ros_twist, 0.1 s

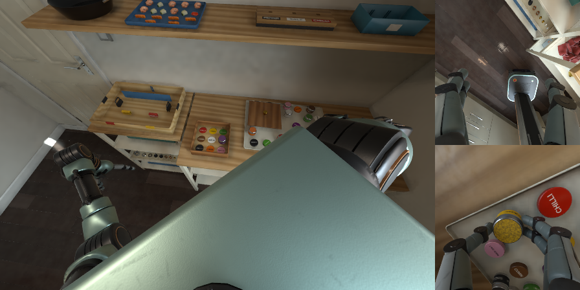R 113 -741 906, -11 -5 -99, 90 42 -13, 45, tips 0 -31 145, 12 31 147, -12 31 147. L 545 236 1009, 0 0 -100, 0 -100 0, 126, tips 0 75 145, 12 -74 147, -12 -74 147. Base. Camera 106 -40 1687, 39 -28 -88, -58 -82 0

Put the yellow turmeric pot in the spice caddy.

right_twist: {linear: {x: 0.076, y: 0.058, z: 0.144}, angular: {x: -0.01, y: 0.01, z: 0.09}}
right_gripper: {position: 0.030}
right_thumb: {thumb_x: 0.000, thumb_y: 0.000, thumb_z: 0.000}
right_index: {index_x: 0.000, index_y: 0.000, index_z: 0.000}
right_middle: {middle_x: 0.000, middle_y: 0.000, middle_z: 0.000}
left_twist: {linear: {x: -0.004, y: -0.002, z: 0.002}, angular: {x: 0.00, y: 0.00, z: 0.00}}
left_gripper: {position: 0.126}
left_thumb: {thumb_x: 0.000, thumb_y: 0.000, thumb_z: 0.000}
left_index: {index_x: 0.000, index_y: 0.000, index_z: 0.000}
left_middle: {middle_x: 0.000, middle_y: 0.000, middle_z: 0.000}
cmd_vel: {linear: {x: 0.000, y: 0.000}, angular: {z: 0.00}}
